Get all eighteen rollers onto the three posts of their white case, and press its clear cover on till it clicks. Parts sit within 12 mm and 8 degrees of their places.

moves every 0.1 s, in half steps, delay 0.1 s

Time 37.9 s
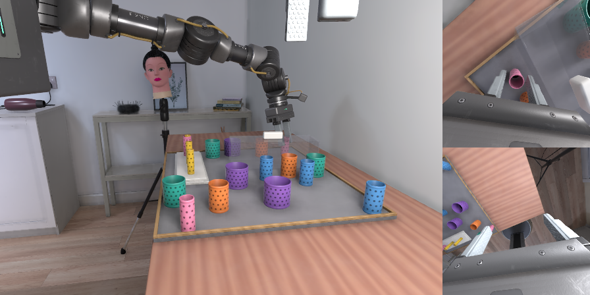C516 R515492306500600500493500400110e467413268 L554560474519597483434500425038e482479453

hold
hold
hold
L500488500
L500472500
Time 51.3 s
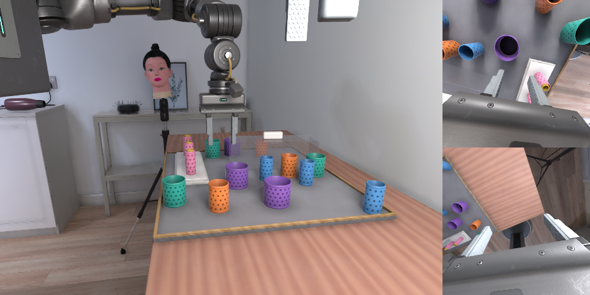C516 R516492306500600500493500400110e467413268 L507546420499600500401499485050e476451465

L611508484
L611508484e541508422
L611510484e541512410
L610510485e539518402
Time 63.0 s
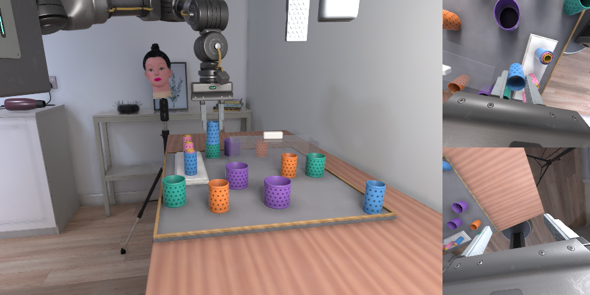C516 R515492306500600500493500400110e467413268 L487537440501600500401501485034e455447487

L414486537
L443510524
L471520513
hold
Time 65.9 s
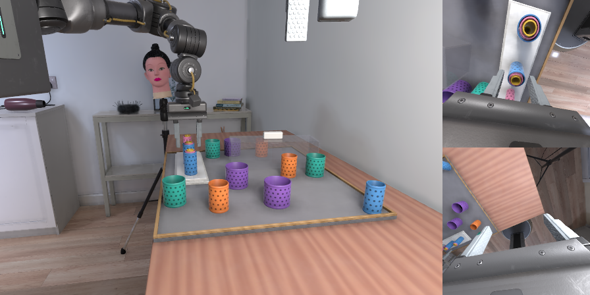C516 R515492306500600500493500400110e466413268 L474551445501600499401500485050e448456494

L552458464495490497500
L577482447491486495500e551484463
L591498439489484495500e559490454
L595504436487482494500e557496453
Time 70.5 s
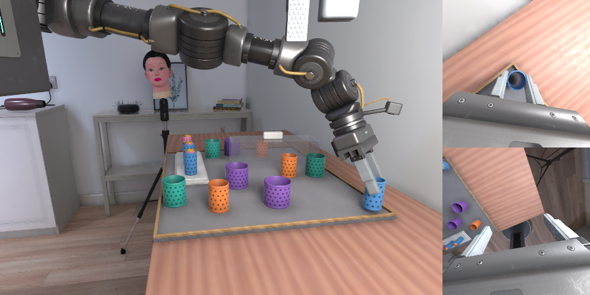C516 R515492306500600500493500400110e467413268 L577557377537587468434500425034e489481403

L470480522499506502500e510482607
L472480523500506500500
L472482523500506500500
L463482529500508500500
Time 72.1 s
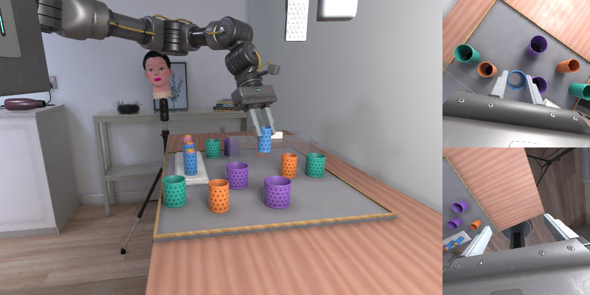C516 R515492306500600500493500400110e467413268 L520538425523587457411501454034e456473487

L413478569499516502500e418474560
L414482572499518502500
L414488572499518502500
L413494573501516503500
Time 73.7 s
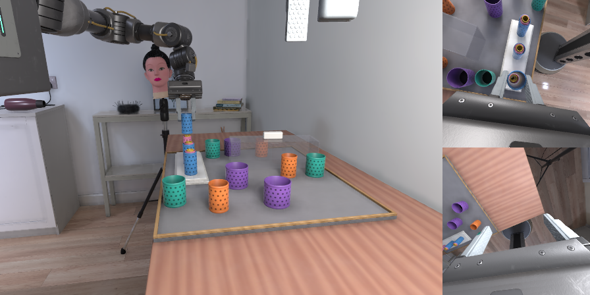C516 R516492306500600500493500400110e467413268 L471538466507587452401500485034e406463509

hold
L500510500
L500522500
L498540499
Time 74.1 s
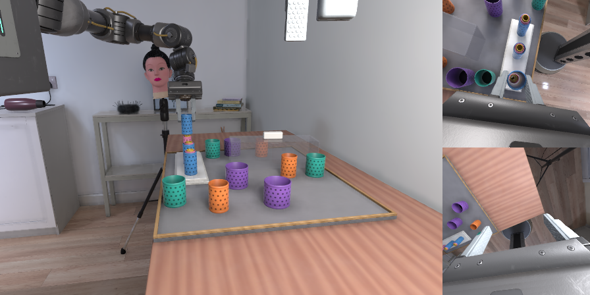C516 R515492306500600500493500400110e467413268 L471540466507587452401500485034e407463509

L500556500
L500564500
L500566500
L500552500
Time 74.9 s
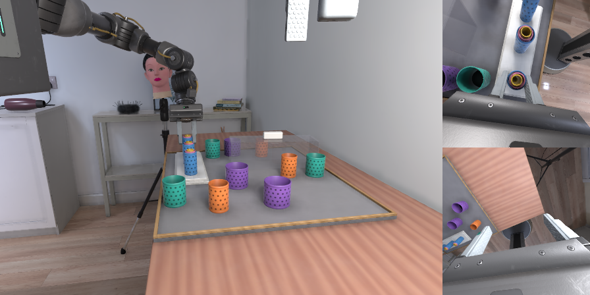C516 R515492306500600500493500400110e467413268 L471557466507587452401500485034e411466508

hold
hold
L500500500500500500524
hold
hold
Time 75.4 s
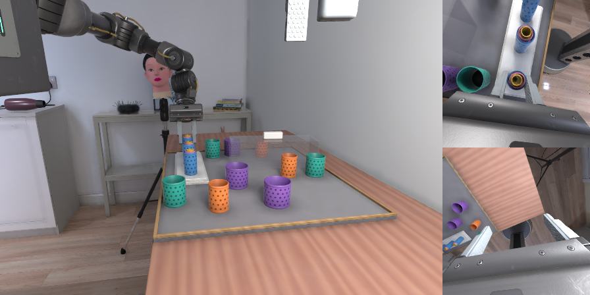C516 R515492306500600500493500400110e467413268 L471557466507587452401500485055e411466508

hold
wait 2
L500492500
L500476500
L504456500
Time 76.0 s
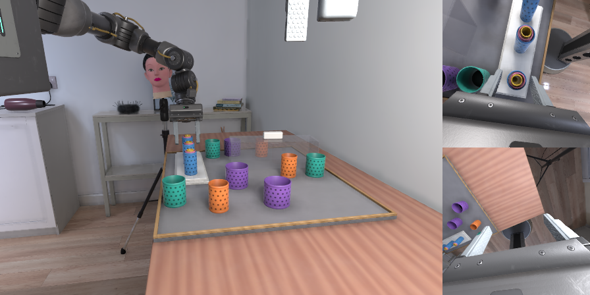C516 R515492306500600500493500400110e467413268 L471556466507587452401500485058e410466508

L513438501503500499500
L535440505509500501500
L569464510517500503500
L599490514523500505500
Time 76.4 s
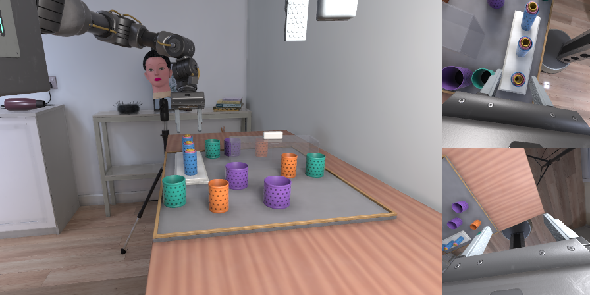C516 R515492306500600500493500400110e467413268 L475545467507589456401500485058e415466507

L613504515526500504500e621520466
L614506516526500504500e623506456
L613504515526500504500e627488446
L612504517528500503500e622474434
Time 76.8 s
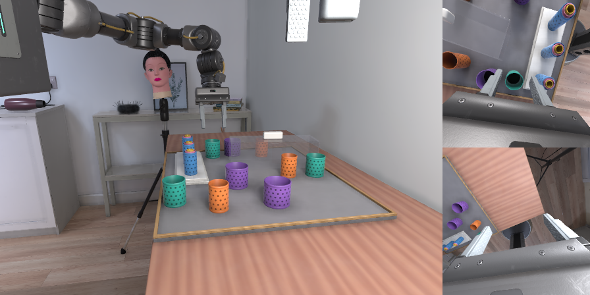C516 R516492306500600500493500400110e467413268 L498545470504596471401500485058e440467498

L613504518528500503500e622464420
L615510519528500503500e625464408
L611522519527500502500e621476391
Re502502497 L596532516524500503500e602502391
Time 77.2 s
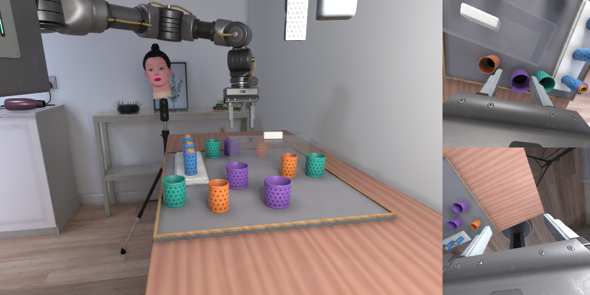C516 R515492306500600500493500400110e467413268 L521546474501599489401499485058e465461480

L565536512518500502500
L535532508512500500500
L514516504
hold
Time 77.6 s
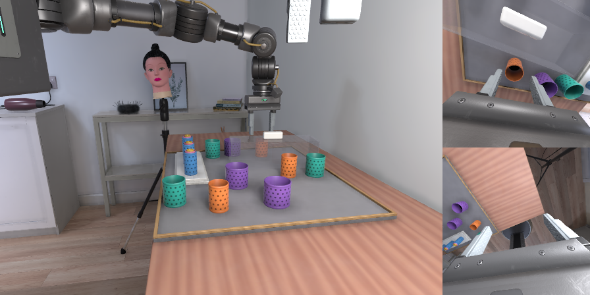C516 R516492306500600500493500400110e467413268 L533553476499600500401499485058e476465466

hold
hold
hold
hold
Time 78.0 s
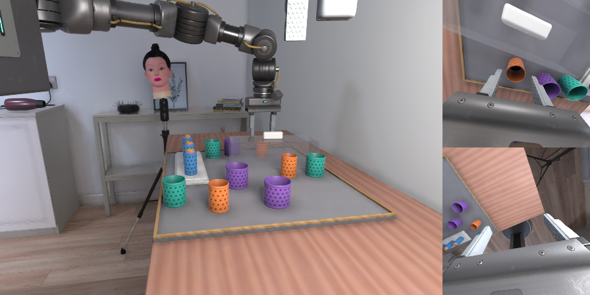C516 R516492306500600500493500400110e467413268 L533553476500600500401500485058e476465467

L502520501
L502538501
L500544500
L500534500
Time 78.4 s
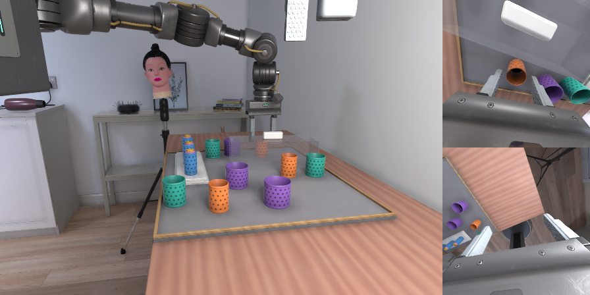C516 R515492306500600500493500400110e467413268 L534558476500600500401500485058e477469465

L500520500
hold
hold
hold
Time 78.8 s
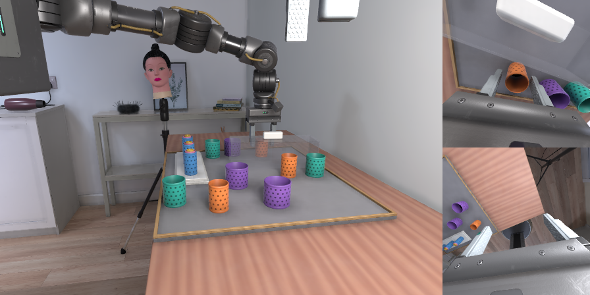C516 R515492306500600500493500400110e467413268 L534562476500600500401500485058e477471464

hold
L500500500500500500481
hold
hold
hold
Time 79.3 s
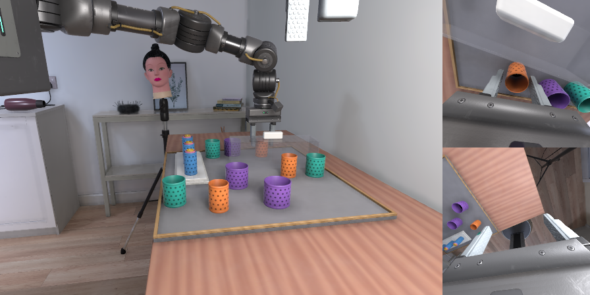C516 R515492306500600500493500400110e467413268 L534562476500600500401500485042e477471464

hold
hold
L498490499
L496472500
L480450497
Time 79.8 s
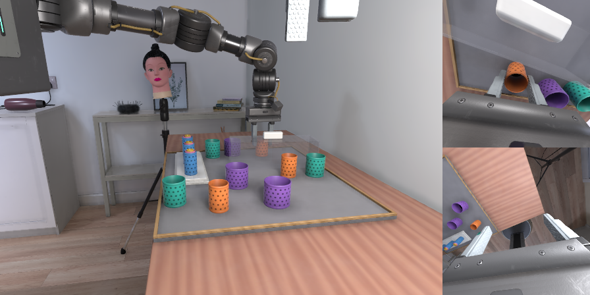C516 R516492306500600500493500400110e467413268 L533560476500600500401500485042e476469465

L456428494
L437418492e435432582
L423418492e427426577
L411432488e426436567
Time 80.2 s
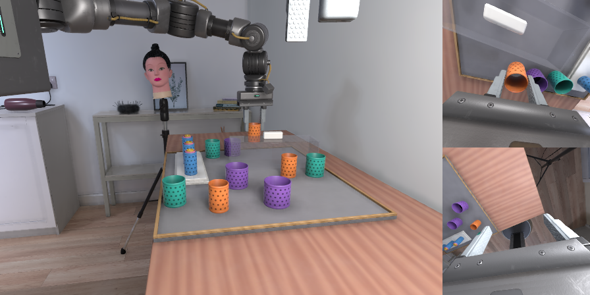C516 R515492306500600500493500400110e467414268 L522544474501600500401501485042e464456480

L403446485e421454564
L396464486499500502500e418474560
L391482487e415488558
L386494487
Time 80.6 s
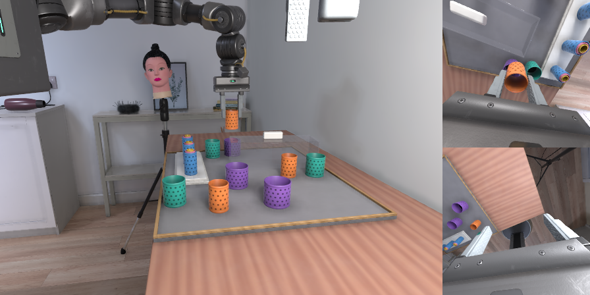C516 R515492306500600500493500400110e467414268 L498536471501600500401501485042e447450493

L386498484
L388500483
L390502484
L410508490
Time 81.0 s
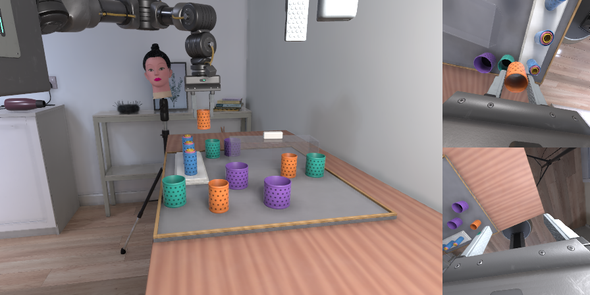C516 R515492306500600500493500400110e467414268 L478536468501600500401501485042e431454502

L441520492
L470522496
L489514498
hold
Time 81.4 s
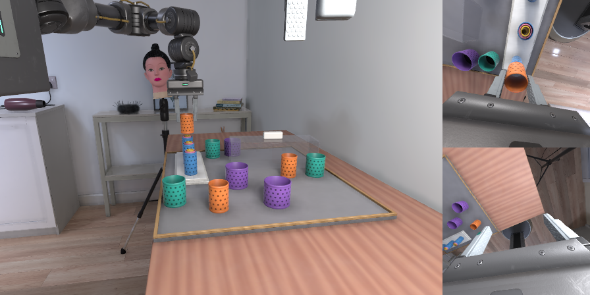C516 R515492306500600500493500400110e467414268 L470539467500600500401500485042e426457504

hold
hold
L500510500
L500526500
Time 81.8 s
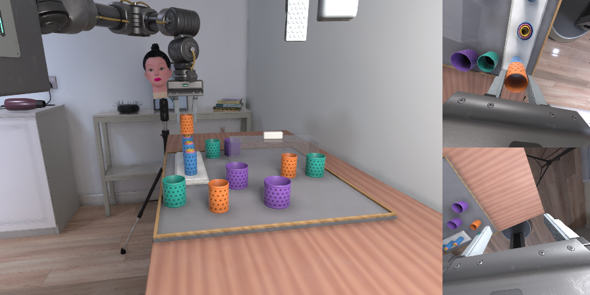C516 R515492306500600500493500400110e467414268 L470540467500600500401500485042e426457504

L500544500
L500558500
L500564500e515508495
L500560500
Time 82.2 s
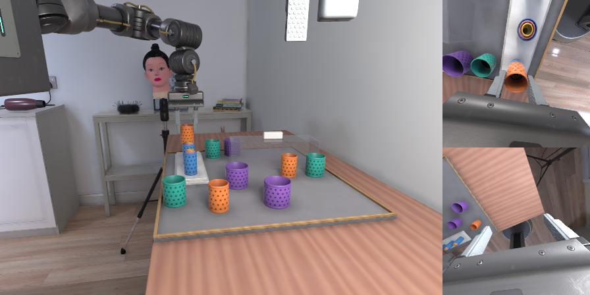C516 R515492306500600500493500400110e467413268 L470551467500600500401500485042e428460504

L500546500
L498530499
L500512500
hold
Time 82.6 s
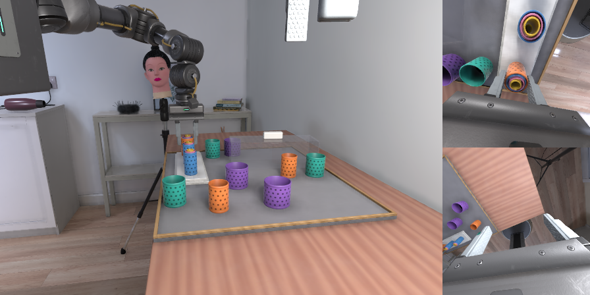C516 R515492306500600500493500400110e467413268 L470558467500600500401500485042e430461503

hold
L499500497500500500516
L501498498
hold
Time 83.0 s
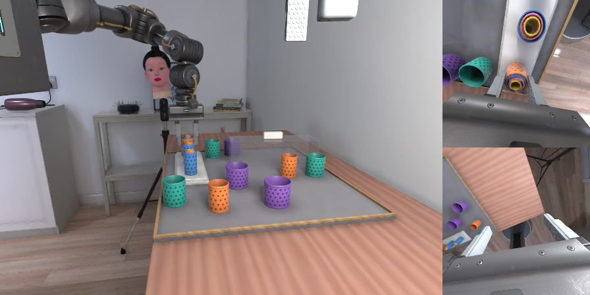C516 R515492306500600500493500400110e467413268 L470558467500600500401500485056e430461503

hold
L498490499
L498474499
L504454498
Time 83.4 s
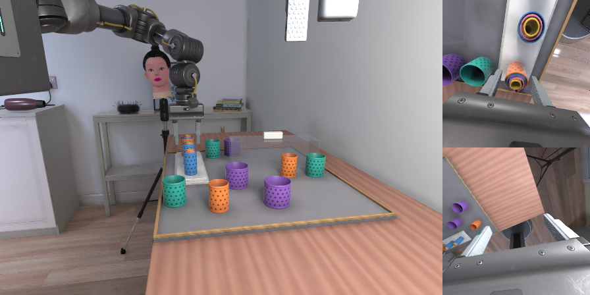C516 R515492306500600500493500400110e467413268 L470554467500600500401500485058e429460503

L513438494
L535444481
L564468464
L588490453
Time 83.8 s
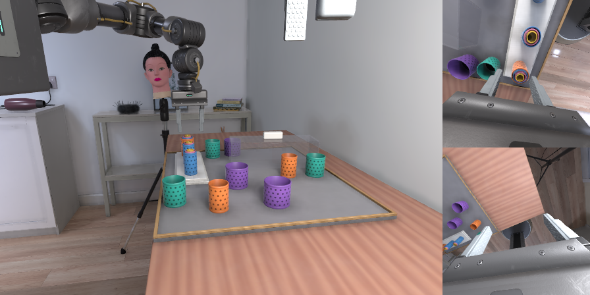C516 R515492306500600500493500400110e467413268 L477545464500600500401500485058e435456501

L599500450
L600502448
L598500447e588484437
L597498449e585488430
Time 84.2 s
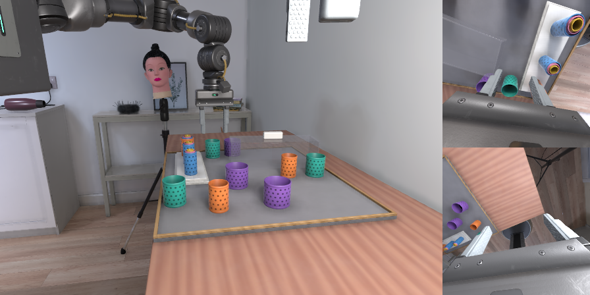C516 R516492306500600500493500400110e467414268 L498546453499600500401499485058e455453488

L597498449e581494425
L598500447e576500422
L597502449e568498420
L597500449
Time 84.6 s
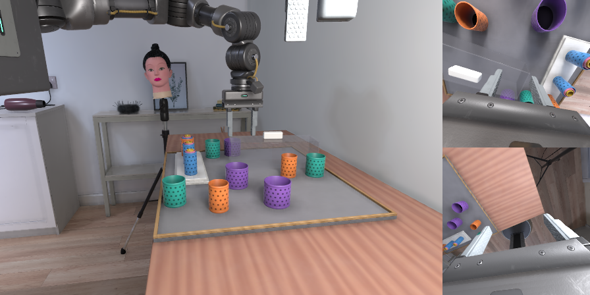C516 R516492306500600500493500400110e467414268 L521546441499600500401499485058e471452472

L596500451
L594508450
L592524453
L576534460
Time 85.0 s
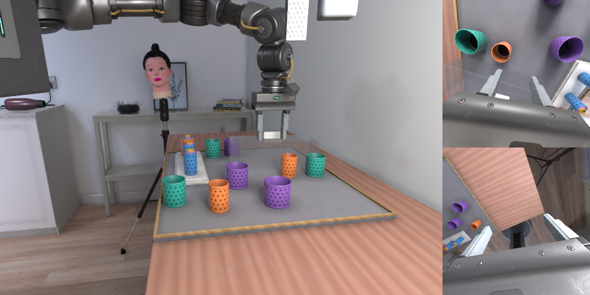C516 R515492306500600500493500400110e467414268 L538548432500600500401499485058e484456450

L550536476
L525526490
L507512500
hold
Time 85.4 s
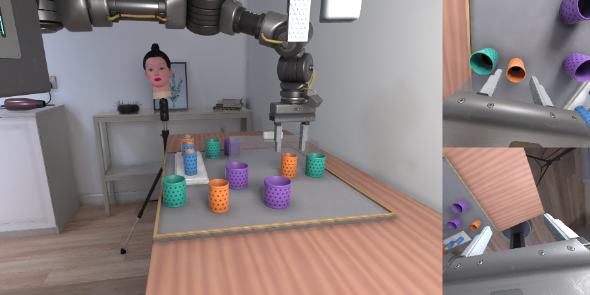C516 R516492306500600500493500400110e467414268 L545553428500600500401500485058e488462439

hold
L501500498
L501500498
L500504500
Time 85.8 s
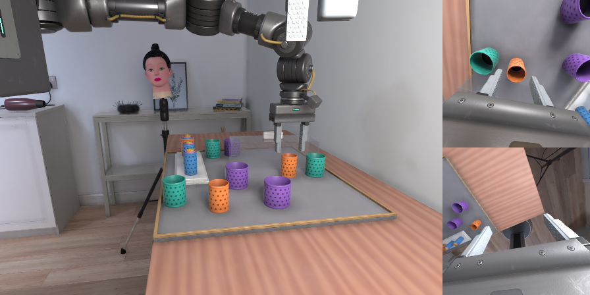C516 R516492306500600500493500400110e467414268 L546553428500600500401500485058e488462439

L499520502
L500536500
L501540498
L500534500
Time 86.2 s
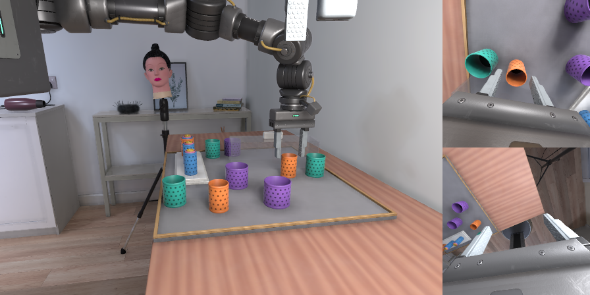C516 R515492306500600500493500400110e467414268 L545559428500600500401500485058e489466438

L500520500
hold
hold
hold
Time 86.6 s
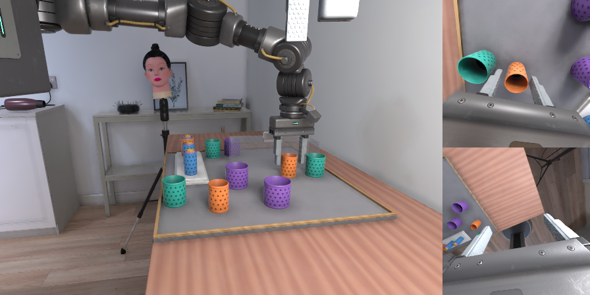C516 R515492306500600500493500400110e467414268 L545562428500600500401500485058e489468437

hold
L500500500500500500481
hold
hold
hold
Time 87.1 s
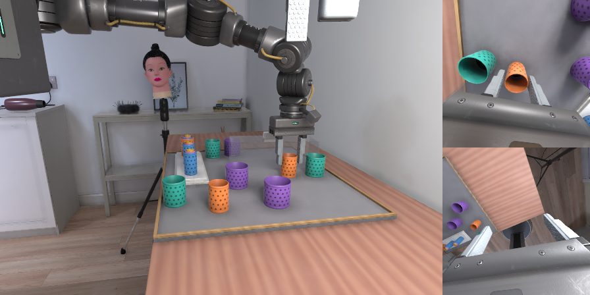C516 R515492306500600500493500400110e467414268 L546562428500600500401500485042e489468437

L497490501
L497474501
L481454505
L453438511e476440574
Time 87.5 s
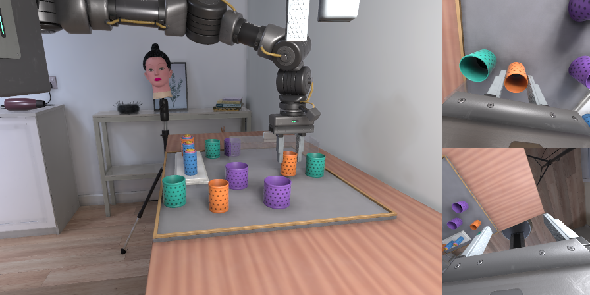C516 R516492306500600500493500400110e467414268 L545558428500600500401500485042e488464441

L430430518e462434596
L419430521e454438594
L414434522
L412438521
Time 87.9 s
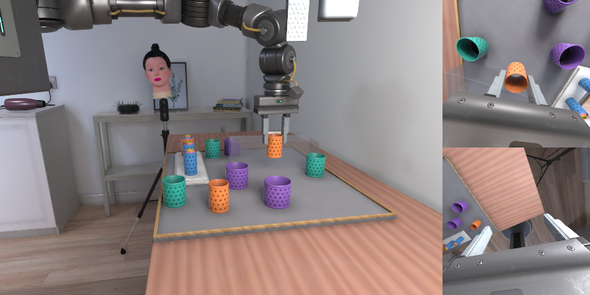C516 R515492307500600500493500400110e467414268 L531544432501600500401501485042e479451461

L406452522e442452575
L398474524e445468567
L393490526e441486569
L393496526e439502568
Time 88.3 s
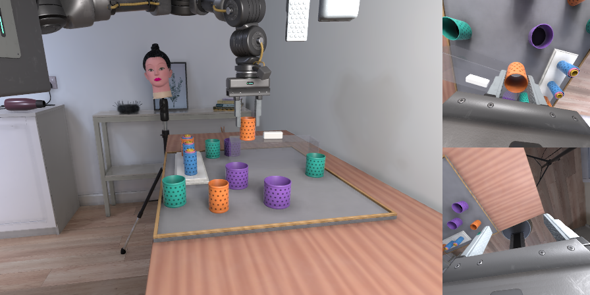C516 R515492306500600500493500400110e467413268 L511536437501600500401501485042e467445476

L392498527e435502564
L393498526
L395500525
L395502525
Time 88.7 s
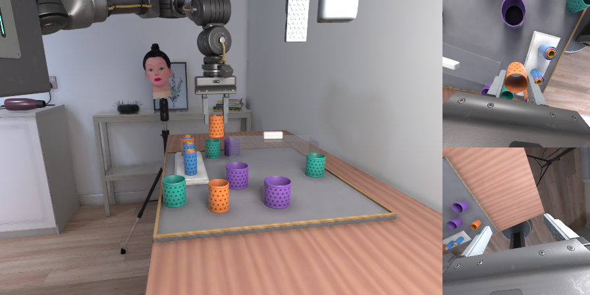C516 R515492306500600500493500400110e467414268 L489535442501600500401501485042e453446489

L414510522
L447520514
L474522508
hold
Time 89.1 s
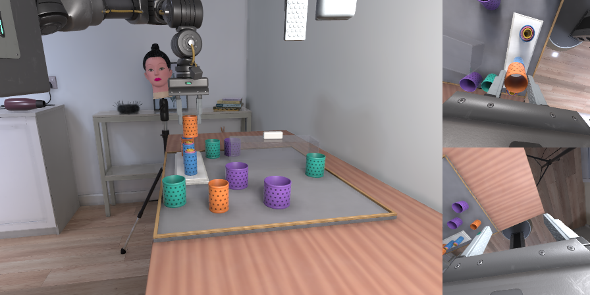C516 R515492307500600500493500400110e467414268 L474538446500600500401500485042e445450495

L498504499
hold
hold
L500510500
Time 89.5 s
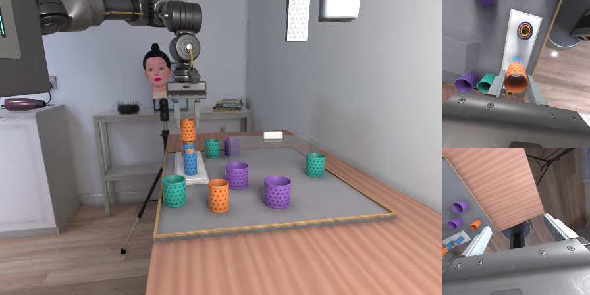C516 R515492306500600500493500400110e467414268 L473539446500600500401500485042e445451495

L501526498
L501544498e513514494
L501556498
L500562500
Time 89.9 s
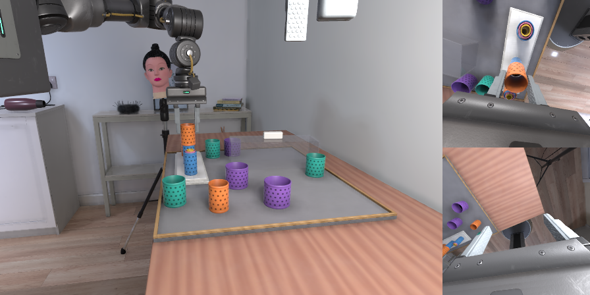C516 R516492306500600500493500400110e467414268 L474547446500600500401500485042e447454494

L498562499
L500546500
L500530500
L500514500
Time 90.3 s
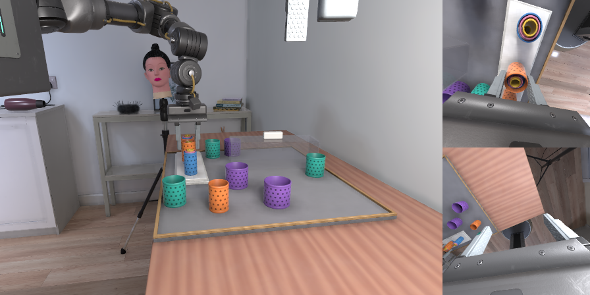C516 R516492306500600500493500400110e467414268 L474558446500600500401500485042e450459493

hold
hold
hold
L500500500500500500516
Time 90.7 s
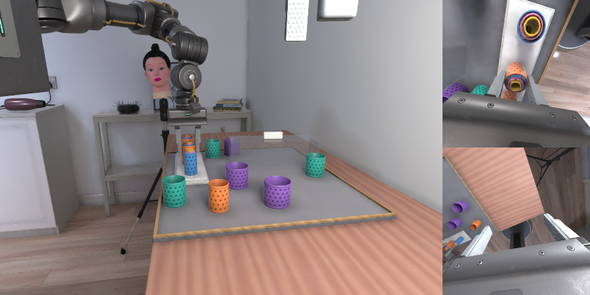C516 R515492306500600500493500400110e467414268 L474558446500600500401500485042e450459493

hold
L500498500
hold
L498496499
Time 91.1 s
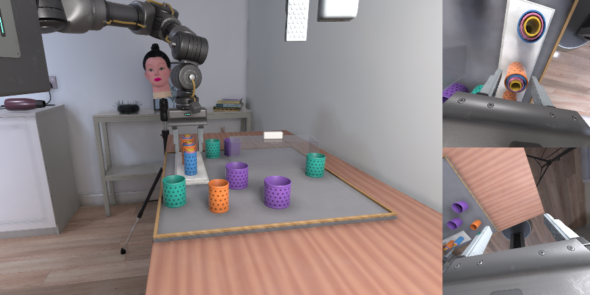C516 R515492306500600500493500400110e467414268 L474558446500600500401500485058e450459493

L498482499
L501466494
L510454473
L518454448e544464466
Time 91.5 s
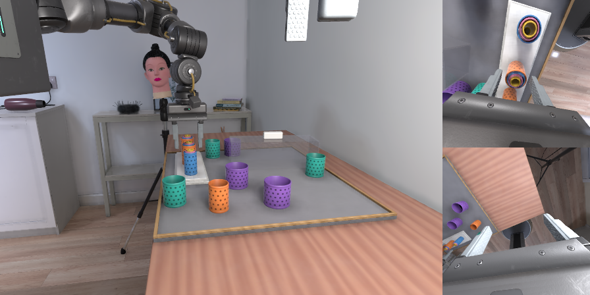C516 R515492307500600500493500400110e467414268 L474552444500600500401500485058e450456492

L527466421e572466441
L535482402e586476424
L537496394e589488412
L537500394e584492401
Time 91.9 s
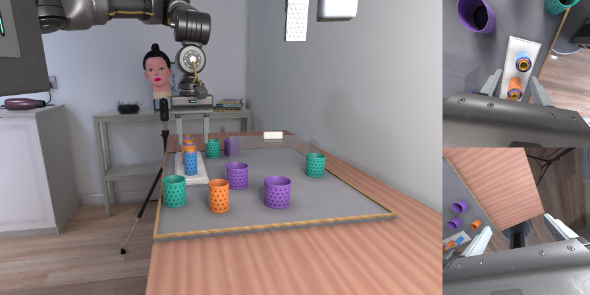C516 R516492306500600500493500400110e467413268 L482547422500600500401500485058e467451477

L536504395e574498402
L537506394e566502400
L535508393e558506402
L536510395e550508399
